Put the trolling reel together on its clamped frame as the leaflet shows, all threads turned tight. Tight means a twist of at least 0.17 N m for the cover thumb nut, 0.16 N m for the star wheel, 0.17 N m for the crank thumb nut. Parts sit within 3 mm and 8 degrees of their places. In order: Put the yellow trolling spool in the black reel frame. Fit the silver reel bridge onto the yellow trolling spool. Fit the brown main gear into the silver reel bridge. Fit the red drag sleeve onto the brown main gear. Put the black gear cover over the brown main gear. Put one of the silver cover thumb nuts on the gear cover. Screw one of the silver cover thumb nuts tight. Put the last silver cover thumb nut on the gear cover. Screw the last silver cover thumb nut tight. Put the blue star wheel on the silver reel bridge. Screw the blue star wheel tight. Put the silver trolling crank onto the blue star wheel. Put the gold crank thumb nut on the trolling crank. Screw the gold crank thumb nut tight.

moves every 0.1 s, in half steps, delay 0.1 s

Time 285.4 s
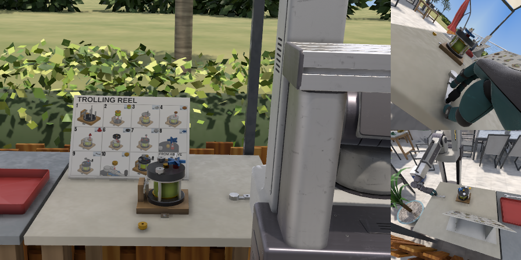C516 R565646580461592497408461492034t515523622i524572623m507572622r492531578l482532570e605601565

Rt500504499i500498500m500497500
Rt500506499i500497500m500496500
Ri500497500m500496500
Rt500504500i500497500m500496500
Rt500503500i500497500m500496500
Rt500503500i500497500m500496500
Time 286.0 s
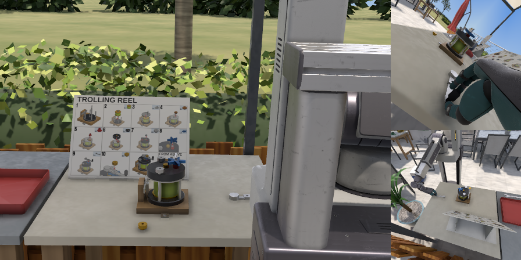C516 R565646580462592497408461492023t515529622i523568623m507567622r492531578l482532570e605601565

Rt500503500i500497500m500496500
Rt500503500i500496500m500496500
Rt500503500m500496500
Rt500504500i500496499m500496500
Rt500499500i500496499m500501500
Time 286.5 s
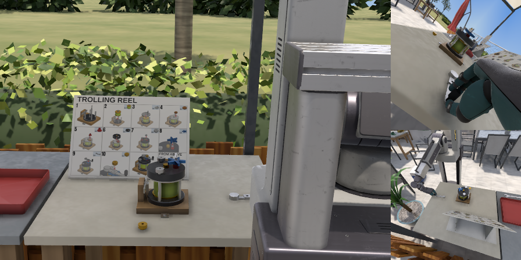C516 R565646580462592497408461492014t515533622i524563623m507561623r492531578l482532570e605601565

Rt500504499i500499500m500498499
Rt501512495i499496499m499494497r500499497l501500498
Rt501515494i499495499m499492497r500499496l502499496
Ri499494499r500499496
Ri499494498r500499496l502499496
R501494502t501513495i499493498m500493497r500499496l501499496
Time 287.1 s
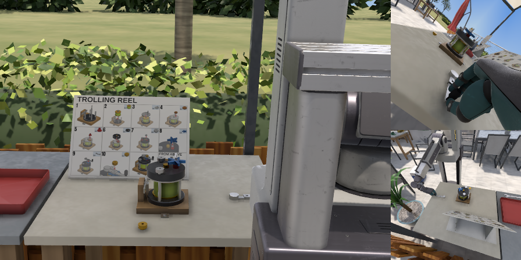C516 R565646580462592497408461492011t516535621i524562623m506560622r492530576l483532567e605601565

R501482502r500499496l501499496
R500466500t501514495m500492497r500499496l501499496
R500456500r500499496l501500497
R501462502t501515494i498492498r500499496l500500498
R501482502t502517493i498491498m500491496r500499496l500500498
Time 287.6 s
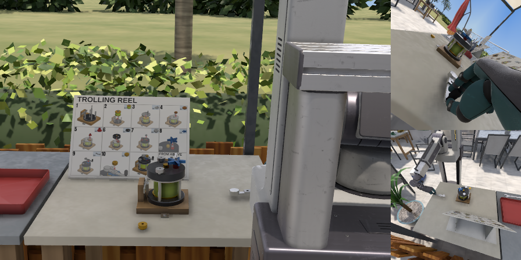C516 R565640580462592497408462492010t516535621i524561622m506560622r492529570l484530560e605595565

Rt502518493m499490496r500500496l500501498
hold
Rr500500497l500501499
R497486500
R487464498
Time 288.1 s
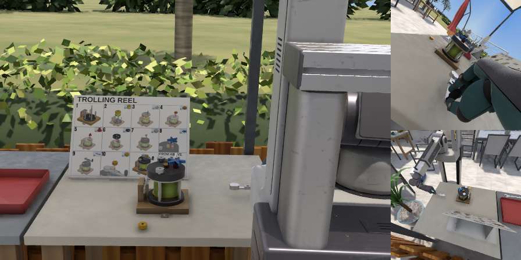C516 R565638580462592497408462492010t516535621i523561623m505559622r492528566l483531557e605593565

R469442492501500502500t501518493r499501498
R450430488503502503500
R436426484
R430428483501502502500
R426430482503502503500
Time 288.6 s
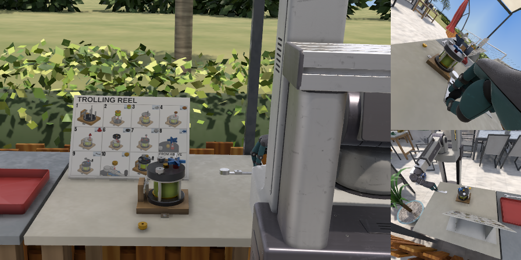C516 R555622578462592499408462492009t516535621i523561622m505559623r492529564l483531556e596580561

R423436481503504503500
R419438480
R416442479501502504500
R415448481504502505500
R415452481504504505500
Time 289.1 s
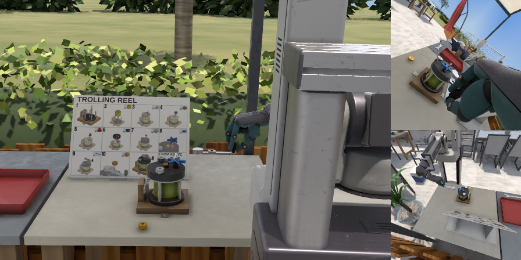C516 R533605572461592501408462494009t516535621i523561622m505559623r492529564l483531556e579566553

R412466478503504503500
R410484477503504503500
R428506483
R461528491503502503500t500517493m501491495
R485532497
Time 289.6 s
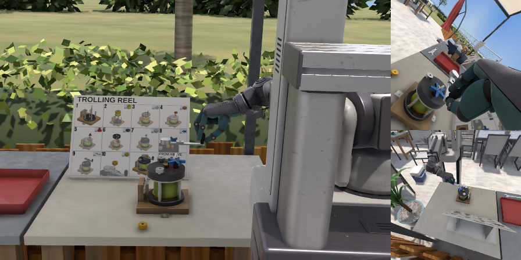C516 R509599566461592505408461495009t516535621i523560622m505559623r492529564l483531557e560560545

R497518500
R501504502500500503500
hold
hold
hold
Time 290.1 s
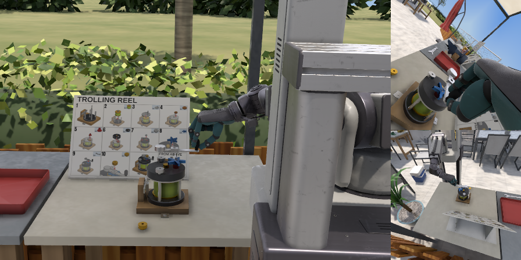C516 R507603566460591506409460495009t515535621i524560622m507560622r492529564l483531557e559564545

hold
R505498503
hold
hold
hold
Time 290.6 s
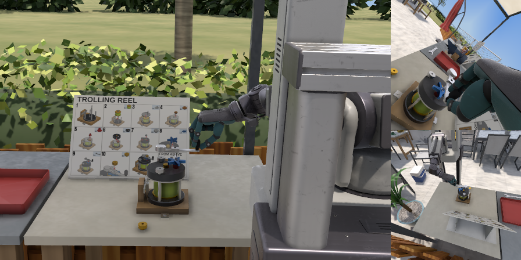C516 R507603566460591506409460495009t515535621i524560622m507560622r492529564l483531557e559564545

R501498504 B499500500
R501498510 B496499500
R500498516 B493498500
R500498518 B491498500
R498498523 B489498500
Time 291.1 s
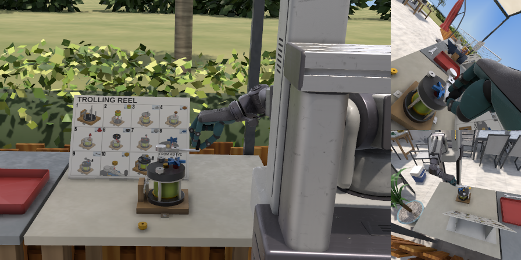C516 R507603566460591506409460495009t515535621i524560622m507560622r492529564l483531556e559564545

R497500524 B488498500
R498498520 B489498500
R500498516 B492498500
R502498511 B496499500
hold
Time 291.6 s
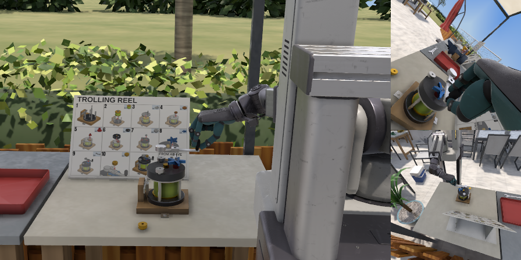C516 R507603566460591506409460495009t515535621i524560622m507560622r492529564l483531557e559564545

hold
hold
hold
R504500499503504500500
R506502498506506498500
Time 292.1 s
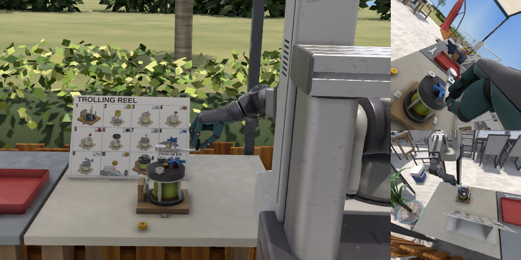C516 R507603566460591506408460495009t515535621i524560622m507560622r492529564l483531557e559564545

R505502496507506496500
R503504497506506498500
Rt502517494m499489495
hold
hold
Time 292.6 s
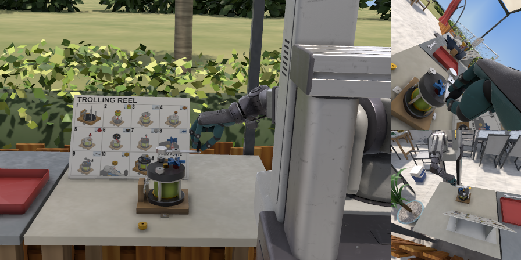C516 R508604566462592512407462498010t515535621i524560622m506560622r492529564l483531557e559564540

R498502504
R494504505
R497502505
R500500503
hold
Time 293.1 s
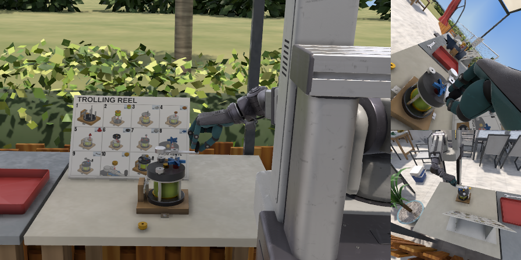C516 R507605566462592512407462498009t515535621i524560622m506559622r492529564l483531556e558565541

hold
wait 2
R507496499499496498500
R510494499499494496500
R508494501
hold
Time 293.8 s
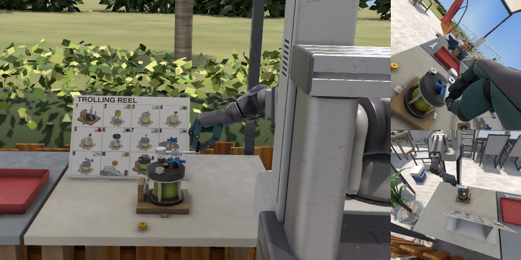C516 R507604566463592511407464496009t515535621i524560622m506559622r492529564l483531557e558564542

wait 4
R501498502
hold
hold
hold
R503502500
R503506500
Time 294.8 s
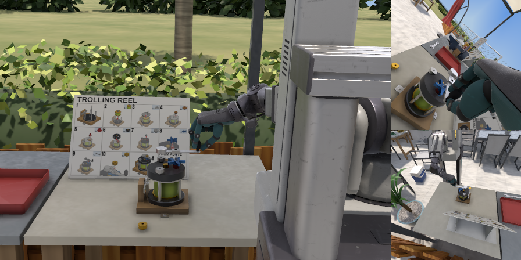C516 R507604566464593511407464496009t515535621i524560622m506559622r492529564l483531557e558563542

R503508500
R503508500499500498500
hold
hold
hold
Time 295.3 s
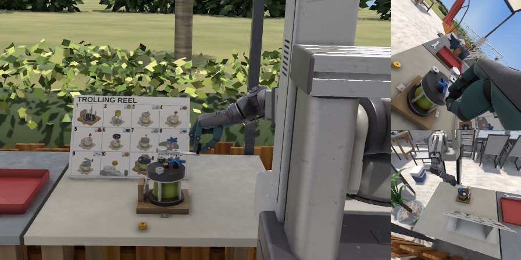C516 R508606566465593510406465496009t515535622i523559622m506559622r492529564l483531557e558565542

R501496502
R501492502
hold
hold
hold
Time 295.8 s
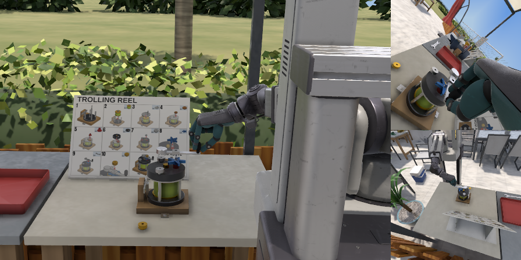C516 R508605566465593510406465496009t515535622i524560622m506559622r492529564l483531557e558564542

R503494503499500498500
R501490504496498495500
hold
hold
hold
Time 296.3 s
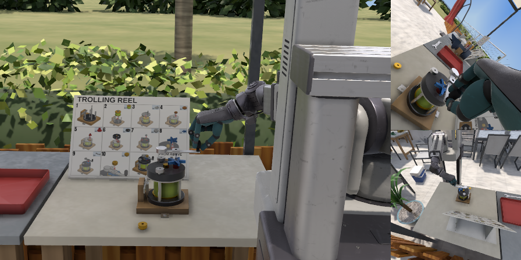C516 R507604566467594508405468496009t515535622i524560622m506559622r492529564l483531556e557562543

R503500500498500501500
hold
R504500502498498501500
hold
hold
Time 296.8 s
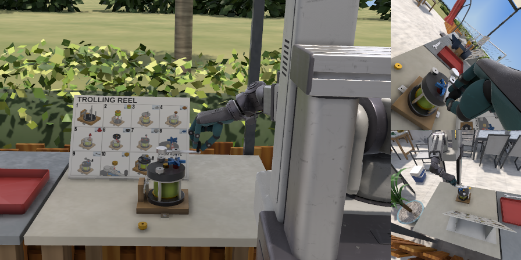C516 R508604566467594508406467496009t515535622i524560622m506559622r492529564l483531557e557562543

hold
R501500502501502502500
R501504502t501518492m500491495
R501508502500502500500
R501508502
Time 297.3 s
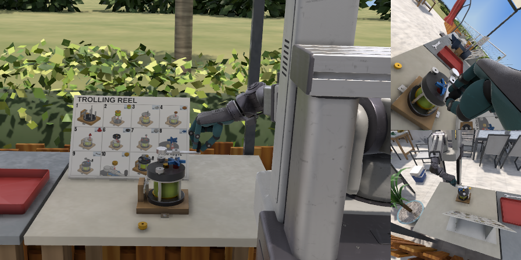C516 R508604566467594508406467496009t515535622i524560622m506559622r492529564l483531557e557563543

R503504500500500500500
hold
hold
hold
R503502503
R503506503503500500500
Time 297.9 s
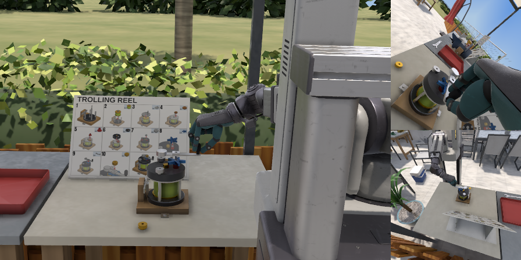C516 R508606566467594508405468496009t515535621i524560622m506559622r492529564l483531557e557564543

R504506502
R504504502
R503504500
hold
R503502500
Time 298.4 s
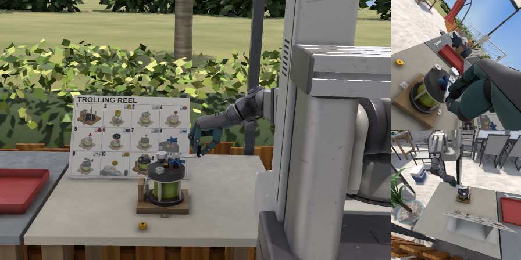C516 R508608566468594509405468496009t515535621i524560622m507559622r492529564l483531556e557565543

R503502503
R501502502
R501504502
R501506502
R501508502
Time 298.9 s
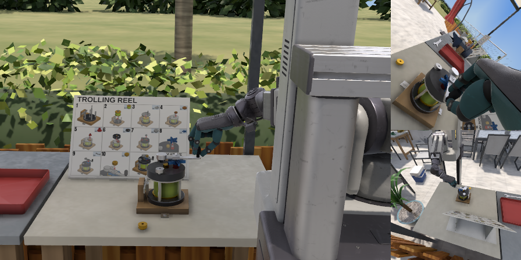C516 R508609566468594509405468496009t515535621i524560622m507559622r492529564l483531557e557566543

hold
hold
hold
R501500502t501509497i499496499m500495498r500500499
Rt499500500i500501500m500501500r500500499
Rt500499500r499500500
